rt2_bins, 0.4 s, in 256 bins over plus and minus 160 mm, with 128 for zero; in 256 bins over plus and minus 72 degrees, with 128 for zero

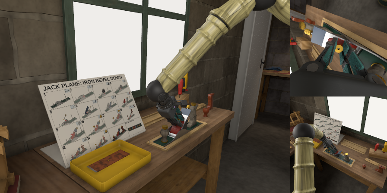R 780 -266 77, -35 -61 -71, 24 67 -70, 19. Base. Camera 773 658 426, 17 -95 -26, -98 -18 3

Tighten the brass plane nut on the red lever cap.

0 128 128 128 113 72 72 234 128 128 128
